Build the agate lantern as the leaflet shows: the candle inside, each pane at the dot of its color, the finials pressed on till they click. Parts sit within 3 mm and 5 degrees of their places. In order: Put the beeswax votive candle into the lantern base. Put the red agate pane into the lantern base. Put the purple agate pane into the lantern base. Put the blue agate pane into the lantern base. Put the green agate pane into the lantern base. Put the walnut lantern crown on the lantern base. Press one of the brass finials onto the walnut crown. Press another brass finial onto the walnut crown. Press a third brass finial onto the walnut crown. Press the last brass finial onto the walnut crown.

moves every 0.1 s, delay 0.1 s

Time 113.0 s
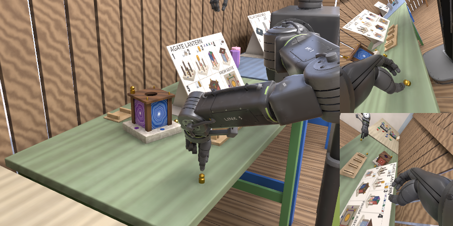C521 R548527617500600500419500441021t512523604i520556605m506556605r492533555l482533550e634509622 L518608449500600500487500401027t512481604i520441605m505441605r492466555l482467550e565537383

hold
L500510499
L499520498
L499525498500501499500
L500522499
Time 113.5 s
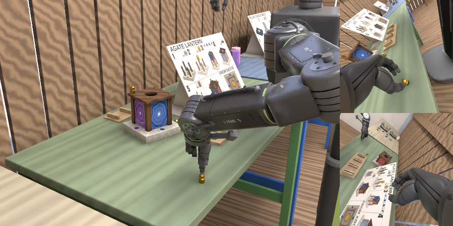C521 R548527617500600500419500441021t512523604i520556605m506556605r492533555l482533550e634509622 L518611449500600500487500401027t512481604i520441605m505441605r492466555l482467550e563537383

L501514500
hold
hold
hold
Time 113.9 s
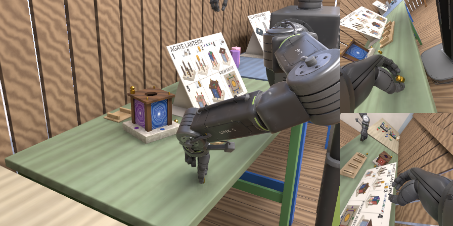C521 R548527617500600500419500441021t512523604i520556605m506556605r492533555l482533550e634509622 L518617449501600500486500401027t512481604i520441605m505441605r492466555l482467550e559538383

Lt500498500i500502500m500502500
Lt500495500i500504500m500504500
hold
Lt500496500i500504500m500504500
Lt500496500i500504500m500504500
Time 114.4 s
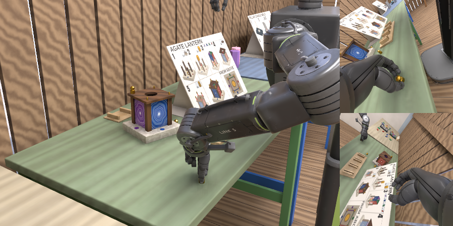C521 R548527617500600500419500441021t512523604i520556605m506556605r492533555l482533550e634509622 L518617449501600500486500401020t512477604i520444605m505444605r492466555l482467550e559538383

Li500504500
Lt500496500i500504500m500504500
Lt500496500i500504500m500504500
Lt500496500i500504500
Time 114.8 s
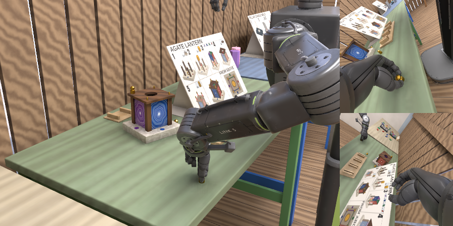C521 R548527617500600500419500441021t512523604i520556605m506556605r492533555l482533550e634509622 L518617449501600500486500401012t513473604i520449605m505448605r492466555l482467550e559538383

Lt500501500i500504500m500499500
Lt500497499i500501500m500501500
Lt501491498i499502499m500503499r500500499l500500499
L500498499t501489496i499503498m500505498r500500497l500500498
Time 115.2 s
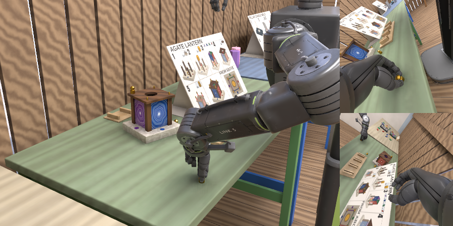C521 R548527617500600500419500441021t512523604i520556605m506556605r492533555l482533550e634509622 L518617449501600500486500401010t512473605i520452606m505449605r492466555l482467550e559538383

L500491500t501492498i499503499m500504499
L499482502t501492497i499504498m500504498l501500498
L495473510r500500498l501500498
L489468521m500505498r500500498e490502501
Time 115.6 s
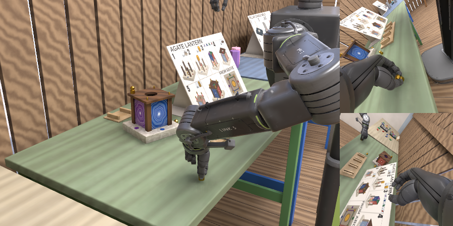C521 R548527617500600500419500441021t512523604i520556605m506556605r492533555l482533550e634509622 L518615449501600500486500401008t513470604i520451605m505449605r492466553l482467548e560537383

L482468534t501491497r500500498l500500498e472505503
L476469542t501490497i499505499r500500498l500500498
L473471548t501489497m499506498r500500498
L472472549t501489496i499506498m499506497r500500498l500499498
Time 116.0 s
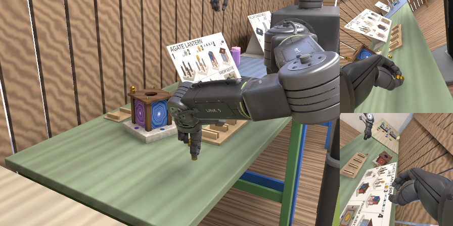C521 R549527617500600500419500441021t512523604i520556605m506556605r492533555l482533550e634509622 L512604459501600500486500401007t513470604i520451605m506449605r492466551l482467545e552538384

L473473550r500499498
L473474550501499501500
L473474551l500499499
L472473551
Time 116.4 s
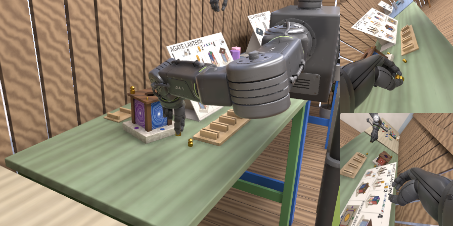C521 R548527617500600500419500441021t512523604i520556605m506556605r492533555l482533550e634509622 L502594476501600499486499401007t513470604i520452605m505450605r492466548l482466543e532538391

L472473551r500499499
L472474550
L473474550e458488544
L473475549
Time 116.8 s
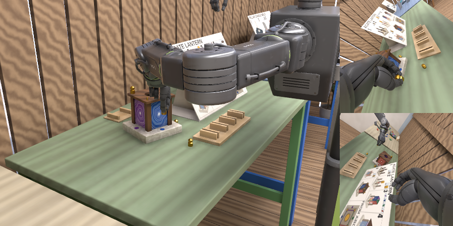C521 R548527618500600500419500441021t512523604i520556605m506556605r492533555l482533550e634509622 L492585494501600499487500401007t513470604i520452605m505450605r492465547l482465543e514537403

L475479546
L477485540
L483495529
L489503519
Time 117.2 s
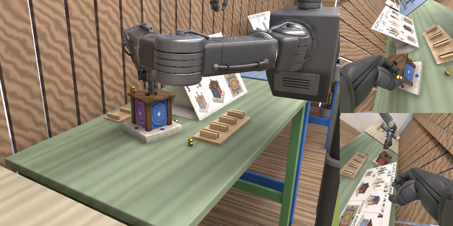C521 R548527618500600500419500441021t512523604i520556605m506556605r492533555l482533550e634509622 L483578511501600500487500401007t513470604i520452605m505450605r492465547l482465543e502533418

L495505509
Lt500489496r499499500
hold
hold
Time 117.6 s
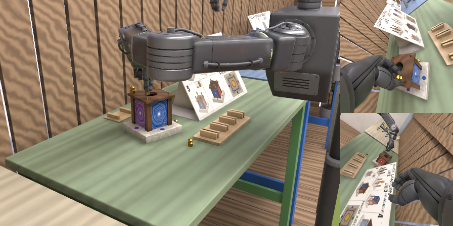C521 R548527618500600500419500441021t512523604i520556605m506556605r492533555l482533550e634509622 L480579516501600500487500401007t513470604i520452605m505450605r492465547l482465543e499533423

L500500499
hold
hold
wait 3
L501503497504500501500
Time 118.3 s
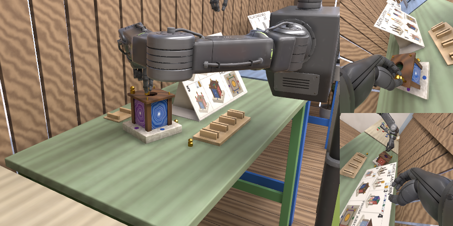C521 R548527618500600500419500441021t512523604i520556605m506556605r492533555l482533550e634509622 L479579516500600500487500401006t512470604i520452605m505450605r491464547l482465543e499533423

L501506495506500502500
L501507494506500501500
L501505496
L501504498
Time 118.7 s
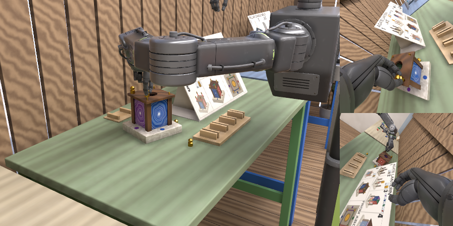C521 R548527618500600500419500441021t512523604i520556605m506556605r492533555l482533550e634509622 L479581515499600506487506401006t512470604i520452605m505450605r491464547l482465543e500535420

L501504500
hold
hold
hold
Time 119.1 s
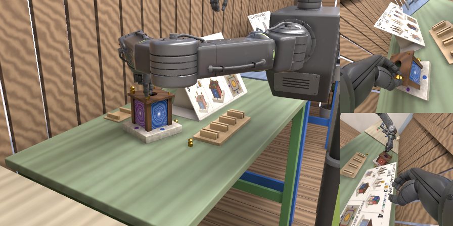C521 R548527618500600500419500441021t512523604i520556605m506556605r492533555l482533550e634509622 L479582515499600506487506401006t512470604i520452605m505450605r491464547l482465543e500536420

L501502499t500487496i499506498m500507497
L501504499t501482493i498509497m500510496
L501506499m500510495
L501506499t502481492i498510496m500511495
L501506499
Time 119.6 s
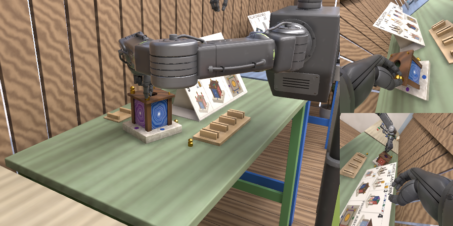C521 R548527618500600500419500441021t512523604i520556605m506556605r492533555l482533550e634509622 L480583515499600506487506401006t512469604i520452605m505450605r491464547l482465543e500536420

L500507499
L500508499
hold
hold
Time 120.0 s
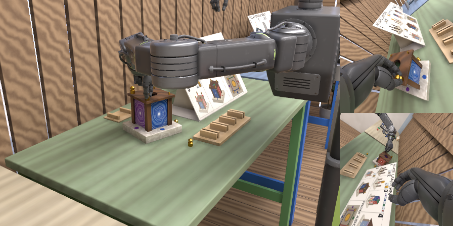C521 R549527618500600500419500441021t512523604i520556605m506556605r492533555l482533550e634509622 L479584515499600507487507401005t512469604i520453604m505450604r491464547l482465543e500536420

R493507488500501500500t500497500i500503500m499503500e498503502 L501505499t501485495i498506498m499508497
R486515477500504500500e495508505 L501504499t500495498i499502499m500503499
R480523466500509500500i500503500e493513507 L501502499t500501500i500499500m500499500
R477527461500514500500m500501500e491512507 L500501499t500501500
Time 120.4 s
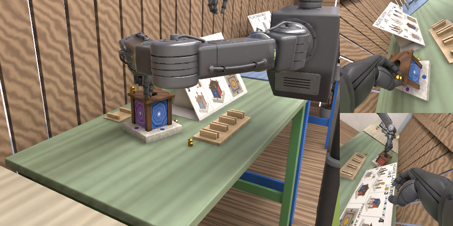C521 R546530613500600500417500444025t512520604i520558605m505559605r492533555l482533550e633510623 L480584515499600507487506401007t512470604i520452605m505450604r491464547l482465543e500536420

R476528458500519501500e488510506 L501499498500500500500t500501500i500498500m500498500
R476528457500521501500e485505505 L501495498t500502500i500498500m500497500
R476528457500522501500e481500504 L501484499t500506500i500493500m500494500r500501501l500501501
R477528457499522501500e476490500 L501470499t501508500i500490500m500491500r500500503
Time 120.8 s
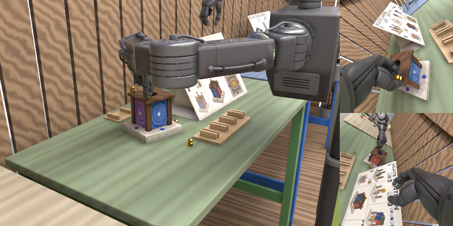C521 R537540599501600501407501463027t512520604i520559605m505559605r492533555l482533550e629513625 L479583515499600506487506401012t512473604i520449605m505447604r491464547l482465543e500536420

R477528457499523502500 L501455497499499500500i500491500m500494500r500501505l500502504
R477528457499523502500 L502446494499497500500i500496501m500498501r500501503
R477528457500522501500 L503440492498496500500r501502504e503479498
R477529457500522501500 L503438490498495499500t500501501l501500501e504476498
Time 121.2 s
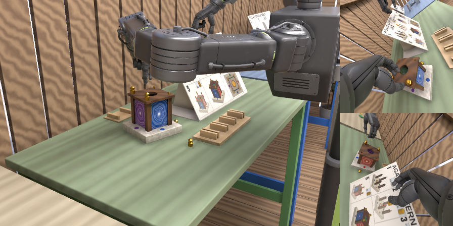C521 R529550585501600500400501490027t512520604i520559605m505559605r492533555l482533550e620507624 L480568514499600506489505401027t513480604i520440605m505440605r491465552l482467546e501532419

R476529458500522501500 L503437489497495499500r500501503l501500501
R476529458500523501500 L503437489497495499500l500500501
R476529458500523501500 L503438489497495499500l500500501
R476529458500523501500 L503441490498495499500l500500501e503474506
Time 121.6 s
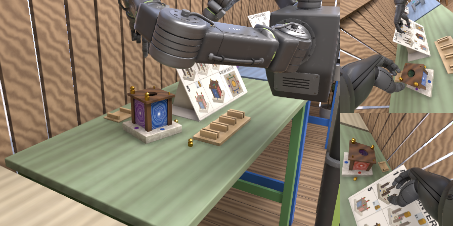C521 R520560571501600501401501517027t512520604i520559605m505559605r492533555l482533550e600496617 L480546510499600502495502400027t512480605i520441606m505441605r492467555l482467548e502524419

R476529458500522502500 L503448491498496499500l500500501e506471504
R477529459500522502500 L503457492l500500501e508471503
R478531460500522501500e437505451 L503473495499499500500l500500502e506480502
R480535463500522501500e441512451
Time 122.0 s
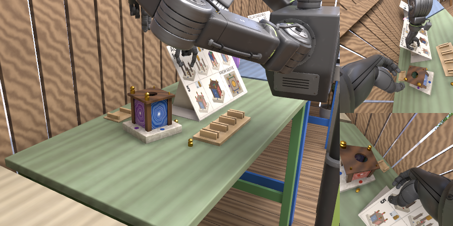C521 R511570556501600501410500543027t512520604i520559605m505559605r492533555l482533550e576492603 L481528507500600500499500400027t512480605i520441606m505441605r492467555l482467549e504515420

R482540467499522501500e447515449 L502496500
R485544472500522501500e453521453
R489549479500522501500 L502499501
R492552485500521501500e462547475
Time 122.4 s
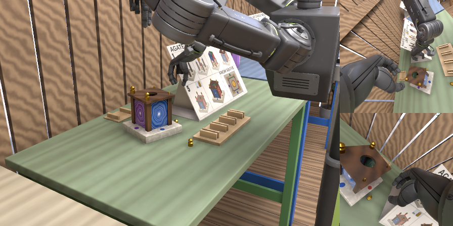C521 R504585545501600500424500566027t512520604i520559605m505559605r492533555l482533550e557497585 L481527506500600500500500400027t512480605i520441606m505441605r492467555l482467550e505512421

R496552491500517501500e469558491
R499549495500511501500e477560500
R501540499500506501500e486548503
R501530500e492534502
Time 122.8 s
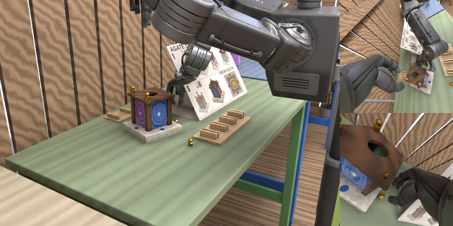C521 R502602541501600500438500579027t512520604i520559605m505559605r492533555l482533550e546514579 L481527507500600500500500400027t512480605i520441606m505441605r492467555l482467550e505512421

R501517500e496519501
hold
hold
hold
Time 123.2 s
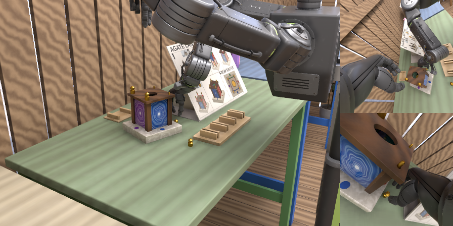C521 R502608541500600501439500579027t512520604i520559605m505559605r492533555l482533550e544523580 L481527506500600500500500400027t512480605i520441606m505441605r492467555l482467550e505512421

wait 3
L502499501
hold
hold
R501509501 L502500501
R501519502e497518500
R501524501e497525502
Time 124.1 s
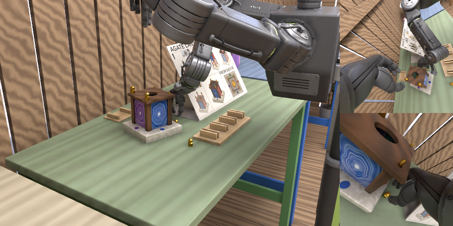C521 R502610541500600500439500579027t512520604i520559605m505559605r492533555l482533550e543524580 L481527507500600500500500400027t512480605i520441606m505441605r492467555l482467550e505512421

R501522501
R501515501
hold
hold
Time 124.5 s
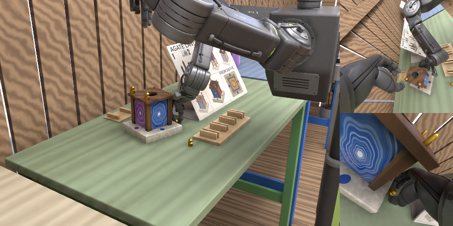C521 R502617542500600501439500579027t512520604i520559605m505559605r492533555l482533550e542531580 L481527507500600500500500400027t512480605i520441606m505441605r492467555l482467550e505512421

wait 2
Rt500503500i500497500m500497500
Rt500505500i500494500m500495500
Rm500495500
Rt500504500i500494500m500495500
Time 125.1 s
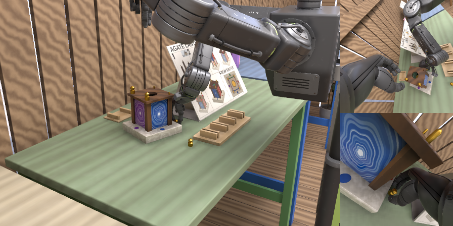C521 R502617542500600500439500579022t512522604i520557606m505557605r492533555l482533550e542531580 L481527507500600500500500400027t512480605i520441606m505441605r492467555l482467550e505512421

Rt500504500i500494500m500495500
Rt500504500i500494500m500495500
Rt500504500i500494500m500495500
Ri500494500m500495500
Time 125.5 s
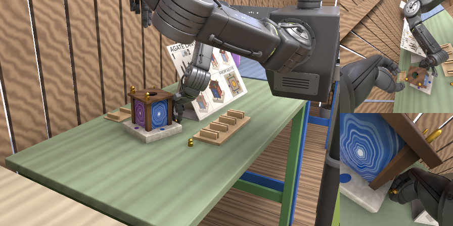C521 R502617542500600500439500579011t512527605i520549606m505550605r492533555l482533550e542531580 L481527507500600500500500400027t512480605i520441606m505441605r492467555l482467550e505512421

Rt500503499i499498499m500499499
Rt501509497i498497498m500497498r500501499l500500498
Rt502514495i498495497m500495497r500500497l501500498
Rt502514495i499494497m500494497
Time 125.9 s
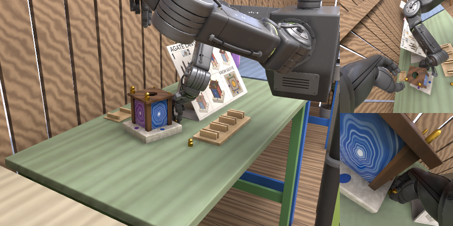C521 R502617542500600500439500579008t512527605i520547606m505549605r492533555l482533550e542531580 L481527507500600500500500400027t512480605i520441606m505441605r492467555l482467550e505512421

R502498500i499492497m500493497r500500498l501500498
R502491500t501512496r500500498
R501481500i498493498r500500498l500500498e502485501
R501469500500496500500r500500498l500500498e505472503
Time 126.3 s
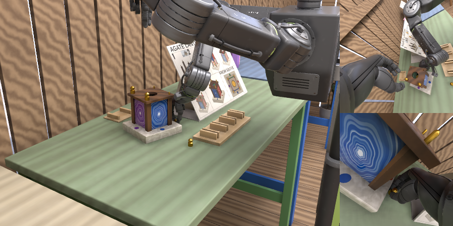C521 R502617542500600500439500579006t513529604i521547605m506549605r492534552l483533547e543531580 L481527507500600500500500400027t512480605i520441606m505441605r492467555l482467550e505512421

R500460500500492500500e508463504
R500451500500487500500r500500498l500500498e513459510
R498446501500483500500e518459515
R494443502500480500500e521462518 L502499501
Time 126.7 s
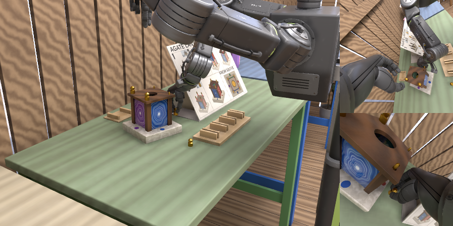C521 R502604542500600500433500574006t513529604i520547606m506549605r492533550l482533545e545520582 L481527507500600500500500400027t512480605i520441606m505441605r492467555l482467550e505512421

R489444504500480500500r499501499l500501499e522467518
R478449507500480500500e520475516
R469457508500480500500e515485513
R463469510500482500500e508495509
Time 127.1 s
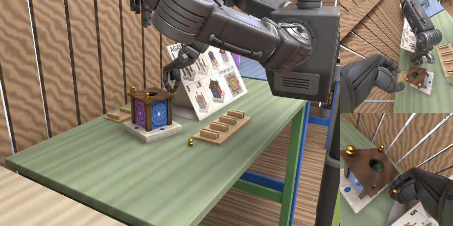C521 R498585543500600500417500556006t513529604i520547606m506549605r492534548l482534544e552507588 L481527507500600500500500400027t512480605i520441606m505441605r492467555l482467550e505512421

R464480510500486500500r500501499l500501499
R472494508500491500500
R483505505500495501500
R493507503
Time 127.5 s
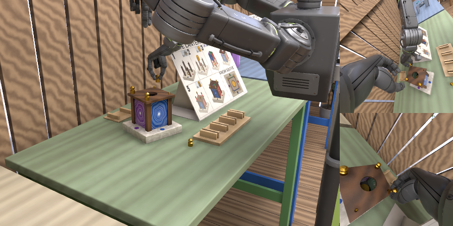C521 R485577546501600501408501540006t513529604i520547606m506549605r491535548l482535543e554506590 L481527507500600500500500400027t512480605i520441606m505441605r492467555l482467550e505512421

hold
R501501501
hold
hold
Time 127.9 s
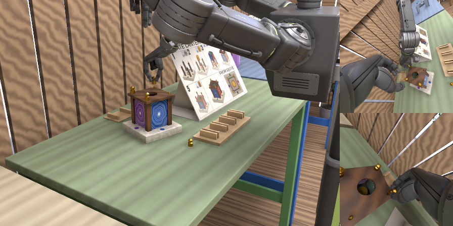C521 R483579546500600501408500538006t513529604i520547606m506549605r491535547l482535543e553508590 L481527507500600500500500400027t512480605i520441606m505441605r492467555l482467550e505512421

hold
hold
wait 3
R502502500501500504500
R503504501503500507500
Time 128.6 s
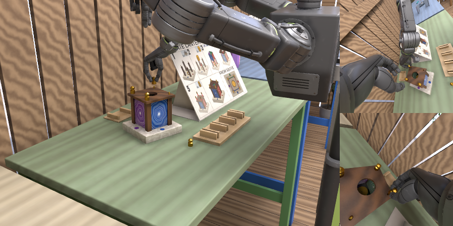C521 R483579546500600501408499539006t513529604i520547606m506549605r491535547l482535543e553508590 L481527507500600500500500400027t512480605i520441606m505441605r492467555l482467550e505512421

R503506501
R503505501502500504500
R502504500
R502504500
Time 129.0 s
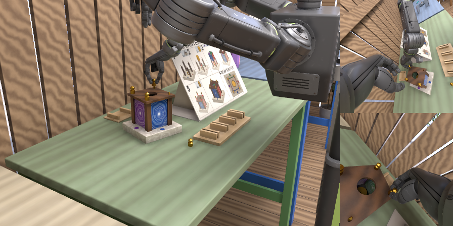C521 R483581546493600504408492538006t513529604i520547606m506549605r491535547l482535543e553509590 L481527507500600500500500400027t512480605i520441606m505441605r492467555l482467550e505512421

hold
hold
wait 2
R501502501t501518493i498491496m499490494r500501500
R501504501t502520492i498490496m499488494
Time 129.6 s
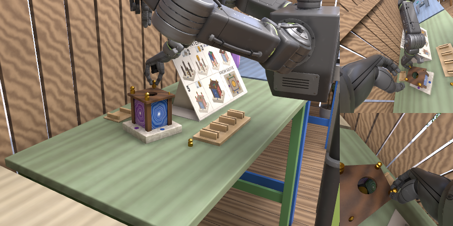C521 R483582546493600504408492538006t513529604i520547606m506549605r491535547l482535543e553509590 L481527507500600500500500400027t512480605i520441606m505441605r492467555l482467550e505512421

R501506501i498490496
R502506500t502521492
R502506500
R502507500
